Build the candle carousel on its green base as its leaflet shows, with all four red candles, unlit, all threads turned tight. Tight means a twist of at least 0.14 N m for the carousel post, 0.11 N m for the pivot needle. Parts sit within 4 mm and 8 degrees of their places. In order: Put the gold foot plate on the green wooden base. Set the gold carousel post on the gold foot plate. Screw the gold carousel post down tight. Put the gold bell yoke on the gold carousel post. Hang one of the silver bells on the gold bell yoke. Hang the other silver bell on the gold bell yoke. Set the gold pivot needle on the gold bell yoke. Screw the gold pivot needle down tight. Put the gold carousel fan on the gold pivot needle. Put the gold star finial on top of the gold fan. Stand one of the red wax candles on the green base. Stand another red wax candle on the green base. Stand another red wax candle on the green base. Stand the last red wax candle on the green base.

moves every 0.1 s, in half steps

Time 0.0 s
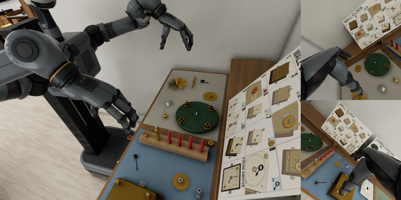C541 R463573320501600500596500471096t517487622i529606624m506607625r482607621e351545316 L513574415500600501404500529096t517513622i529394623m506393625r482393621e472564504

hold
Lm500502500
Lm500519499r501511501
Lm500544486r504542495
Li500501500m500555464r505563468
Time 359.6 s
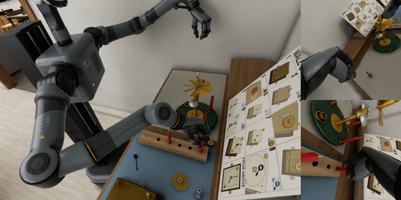C541 R528634335537582456577500564005t517534624i524554625m506557624r487540566e414594298 L551586467500600500436500577015t517469623i525437624m506437624r487459567e463576518

Rm500495498
Rt501512496i499493497m500494497r500500497
Ri499494498r500500497
R498494499m500493497
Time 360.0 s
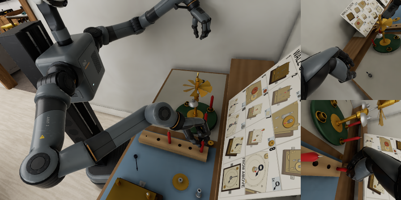C541 R528634335537582456577500564003t517536623i524553624m506558624r487540562e414594298 L551586467500600500436500577015t517469623i525437624m506437624r487459567e463576518

R498484499r500500497
R500472500
R500460500
R500456500r500501498
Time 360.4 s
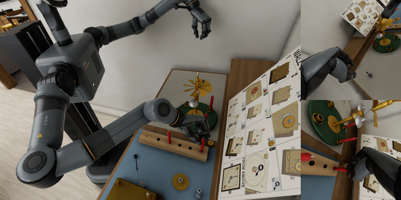C541 R527629335537582456577500564003t517536623i524553624m506557624r487540559e414591297 L551586467500600500436500577015t517469623i525437624m506437624r487459567e463576518

R500460500
R500474500
Rr500501499
hold
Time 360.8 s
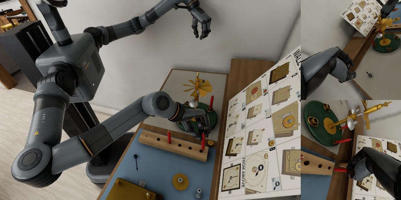C541 R527623335537582456577500564002t517536623i524552624m506557624r487542557e414588297 L551586467500600500436500577015t517469623i525437624m506437624r487459567e463576518

hold
R476492535
R450482571
R438478585501500503500
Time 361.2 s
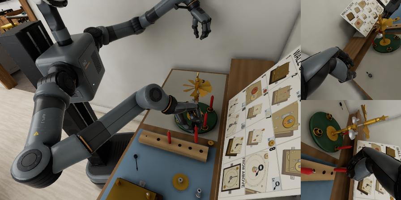C541 R520621345537582456577500564002t517536623i524552624m506557624r486542557e414588297 L551586467500600500436500577015t517469623i525437624m506437624r487459567e463576518

R440478586
R442480585
R446482578e526524512
R462486561502498501500e528592536
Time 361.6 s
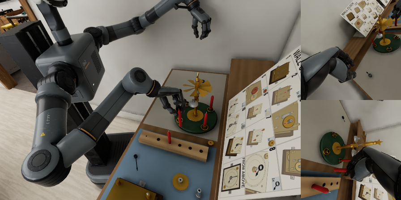C541 R508616363536583457576500565002t517536623i524552624m506557624r486542557e417591298 L551586467500600500436500577015t517469623i525437624m506437624r487459567e463576518

R478490540e526654569
R486496526501502503500e522660594
R488496523e520628602
R486496526499500502500e516598600
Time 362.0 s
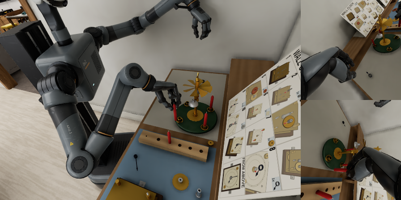C541 R505616369535584458577500564002t517536623i524552624m506557624r486542557e422623316 L551586467500600500436500577015t517469623i525437624m506437624r487459567e463576518

R486496526e513572589
R487496541i500497499m500493496r500501500e523546574
R489496569501500503500e544518558
R498502592
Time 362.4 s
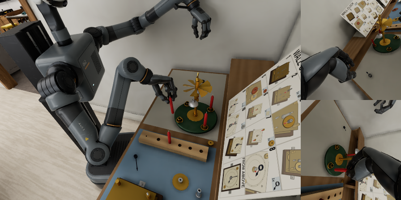C541 R502615381534584459576501565002t517536623i524552624m506557624r486543557e427633332 L551586467500600500436500577015t517469623i525437624m506437624r487459567e463576518

R513512598
R531520590501500503500
R549524577
R566520563504500502500
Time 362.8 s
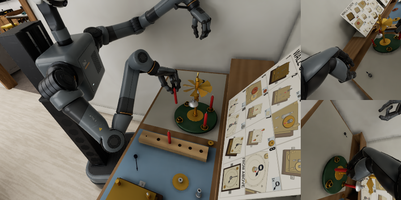C541 R510619400532585458577502564002t517536623i524552624m506557624r486543557e440631343 L551586467500600500436500577015t517469623i525437624m506437624r487459567e463576518

R582514550
R578514536
R553524520
R527526508
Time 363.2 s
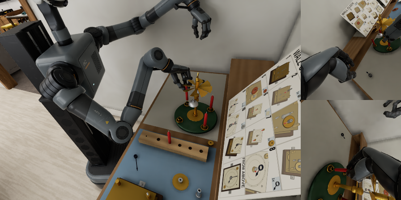C541 R524624407532585459577503564002t517536623i524553624m506557624r486543557e448628350 L551586467500600500436500577015t517469623i525437624m506437624r487459567e463576518

R509516500
hold
hold
hold
hold
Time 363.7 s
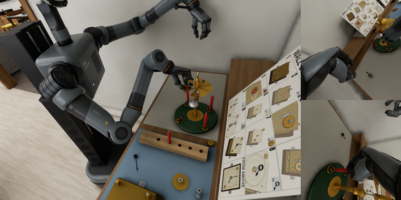C541 R525625407532585459577502564002t517536623i524552624m506557624r486543557e447628349 L551586467500600500436500577015t517469623i525437624m506437624r487459567e463576518

hold
Rt499511497m500493497
hold
hold
R502504501502500508500
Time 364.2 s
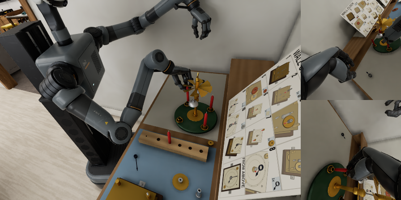C541 R525625407532586460577502564002t517536623i524552624m506557624r486543557e447628349 L551586467500600500436500577015t517469623i525437624m506437624r487459567e463576518

R503508499506500515500
R503510499
R500512500
R498512499t500509497i500498500m500493497
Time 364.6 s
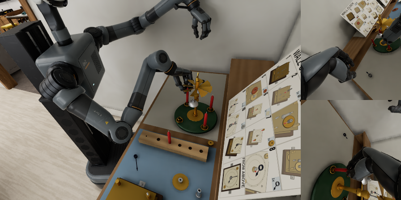C541 R525627407527588462576505564002t517536623i524552624m506557624r486543557e447629350 L551586467500600500436500577015t517469623i525437624m506437624r487459567e463576518

R500510500t500507498i500499500m500494498
hold
Rm500494497
hold
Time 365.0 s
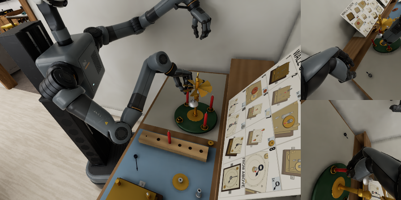C541 R525628407527588462576505564003t517536623i524552624m506557624r486543557e446629350 L551586467500600500436500577015t517469623i525437624m506437624r487459567e463576518

hold
R498506499
R498514499
R501516498
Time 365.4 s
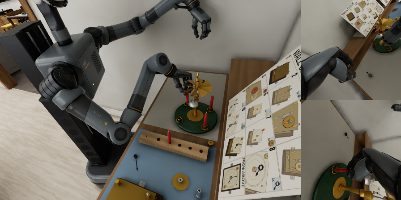C541 R525630407527588462576505564003t517536623i524552624m506557624r486543557e446630350 L551586467500600500436500577015t517469623i525437624m506437624r487459567e463576518

R500514500502500501500
R500508500
hold
R500502500
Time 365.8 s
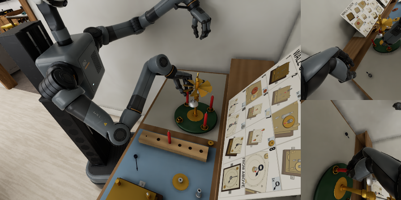C541 R525632407527589462576505564003t517536623i524552624m506557624r486543557e445630350 L551586467500600500436500577015t517469623i525437624m506437624r487459567e463576518

hold
hold
Rt500510496
Rt501511496i500498499m500493497
Rt501512496i500497499
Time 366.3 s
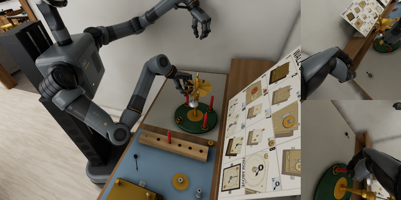C541 R525632407527589462576505564002t517536623i524552624m506557624r486543557e445630350 L551586467500600500436500577015t517469623i525437624m506437624r487459567e463576518

Rt500506498i500499499m500496498
Rt500499500i500500501m500499500
Ri500501500m500501500
Rt500498500i500502500m500502500
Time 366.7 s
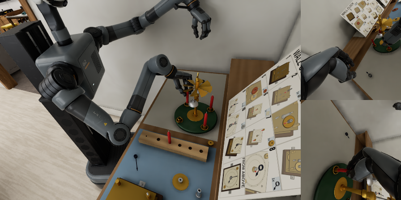C541 R525632407526589462576505565005t517534623i524553625m506558624r486543557e445630350 L551586467500600500436500577015t517469623i525437624m506437624r487459567e463576518

Rt500498500i500504500m500502500
Rt500497500m500503500
Rt500492500i501512500m500508500r500498504
Rt500491500i501513500m500509500r500498506
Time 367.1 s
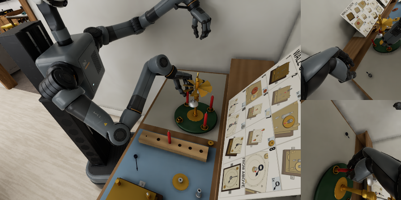C541 R525632407526589462576505564013t517530623i524558625m506563624r486543558e445630350 L551586467500600500436500577015t517469623i525437624m506437624r487459567e463576518

Rt500494500i501511500r500498507
Rr500499505
Ri500502500r500499504
hold
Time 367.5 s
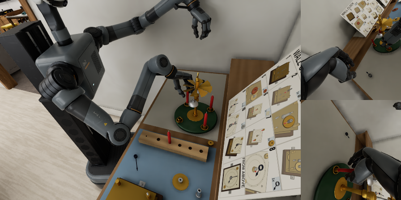C541 R525632407526589462576505564028t516524623i526569625m506569624r487540566e445630350 L551586467500600500436500577015t517469623i525437624m506437624r487459567e463576518

hold
R500498500
R500494500
R500492500
R498482499
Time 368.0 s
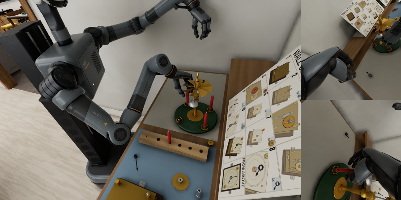C541 R525631407526589462576505564028t516524623i526569625m506569624r487540566e445630350 L551586467500600500436500577015t517469623i525437624m506437624r487459567e463576518

R498468499
R500456500
R500448500
R500458500
